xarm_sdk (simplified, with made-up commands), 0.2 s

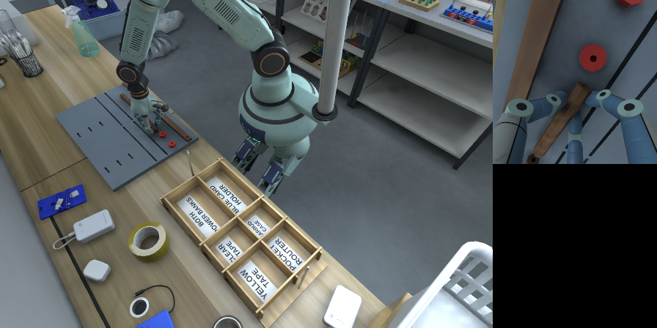R 338 -232 34, 0 0 -100, 100 -4 0, 24, tips 0 -18 147, 17 12 147, -18 11 147. Base. Camera 604 620 810, -41 -47 -78, -75 66 0
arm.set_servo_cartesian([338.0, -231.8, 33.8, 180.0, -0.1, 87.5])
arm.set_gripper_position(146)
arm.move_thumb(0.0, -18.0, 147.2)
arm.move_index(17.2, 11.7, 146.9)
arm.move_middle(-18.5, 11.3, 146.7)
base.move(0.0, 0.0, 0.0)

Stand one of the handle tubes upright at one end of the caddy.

arm.set_servo_cartesian([338.1, -228.5, 57.3, 179.9, -0.4, 87.5])
arm.set_gripper_position(58)
arm.move_thumb(0.0, 0.7, 137.5)
arm.move_index(11.7, -2.4, 141.7)
arm.move_middle(-12.4, -2.6, 141.4)
